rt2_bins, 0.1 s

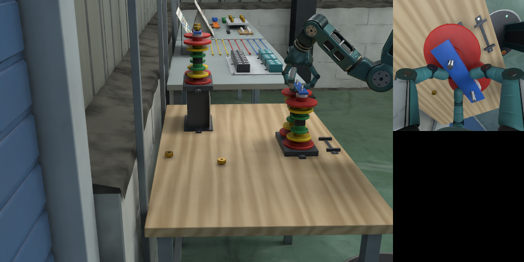R 452 -68 216, 0 0 -100, -74 67 0, 41, tips 0 -29 135, 27 15 136, -24 14 135. Base. Camera 298 1557 650, 29 -89 -35, -95 -31 -1

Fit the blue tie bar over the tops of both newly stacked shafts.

0 128 128 128 128 128 128 182 128 127 129 130 130 129 126 129 130 128 128 128
